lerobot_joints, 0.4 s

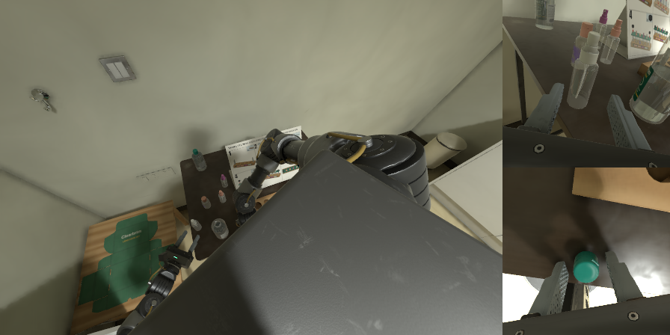R joints 49 26 -120 99 -45 -43 -24, 267 -194 15, 0 0 -100, -1 -100 0, 45. L joints 18 20 -76 61 9 27 -151, 433 14 54, 46 -86 -22, -88 -48 0, 53. Torso joints 928. Base. Head -44 54. Camera 102 -50 864, 42 -41 -81, -70 -72 0
{"right_j1.pos": 49.5, "right_j2.pos": 25.9, "right_j3.pos": -119.8, "right_j4.pos": 99.3, "right_j5.pos": -44.9, "right_j6.pos": -42.6, "right_j7.pos": -24.2, "right_grip.pos": 41, "left_j1.pos": 17.9, "left_j2.pos": 19.8, "left_j3.pos": -75.9, "left_j4.pos": 60.5, "left_j5.pos": 8.7, "left_j6.pos": 26.8, "left_j7.pos": -151.2, "left_grip.pos": 48, "t1.pos": 927.8, "forward.pos": 0.0, "left.pos": 0.0, "turn_left.pos": 0.0, "pan.pos": -44.1, "tilt.pos": 54.4}

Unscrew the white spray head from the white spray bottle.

{"right_j1.pos": 52.3, "right_j2.pos": 26.8, "right_j3.pos": -118.0, "right_j4.pos": 106.1, "right_j5.pos": -52.4, "right_j6.pos": -43.9, "right_j7.pos": -16.5, "right_grip.pos": 48, "left_j1.pos": 17.9, "left_j2.pos": 19.8, "left_j3.pos": -75.9, "left_j4.pos": 60.5, "left_j5.pos": 8.7, "left_j6.pos": 26.8, "left_j7.pos": -151.1, "left_grip.pos": 48, "t1.pos": 927.9, "forward.pos": -0.1, "left.pos": 0.0, "turn_left.pos": 0.0, "pan.pos": -44.0, "tilt.pos": 54.4}
